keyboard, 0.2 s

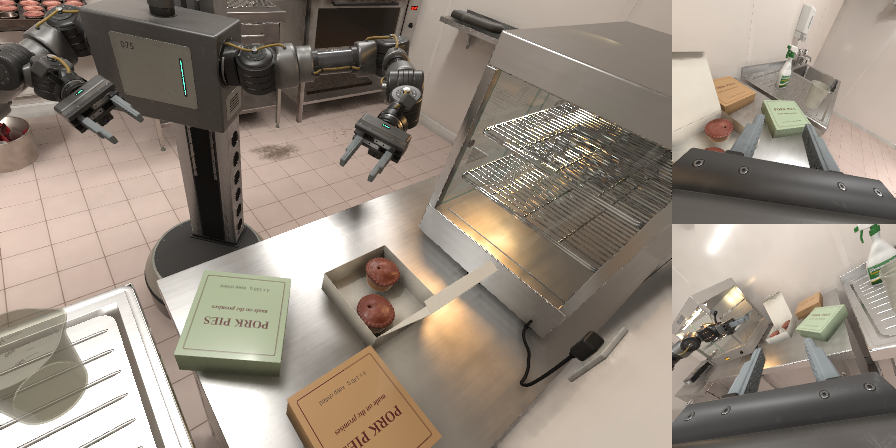R -367 398 640, 85 13 -51, -52 38 -77, 55. L 102 388 583, -49 27 -83, -87 -11 48, 54. Camera 1536, 10 68 72, 99 -14 0

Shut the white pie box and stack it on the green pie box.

R> d39 f26 s10 i1 j2 x33 L> d29 s49 i3 q13 j2 x33
